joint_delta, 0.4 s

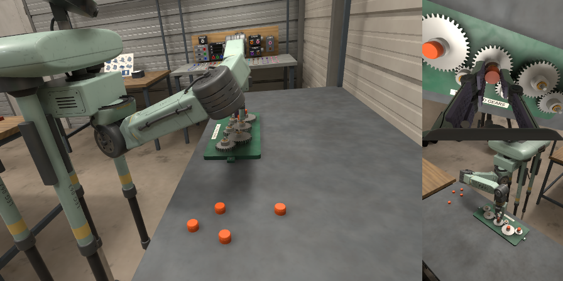R joints 21 109 -73 108 -66 99 -105, 572 265 80, 0 0 -100, 30 -95 0, 23. Torso joints 566. Base. Camera 639 -640 387, -19 89 -41, 98 16 -11

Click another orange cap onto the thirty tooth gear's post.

R502490488513488489504491 B500500500
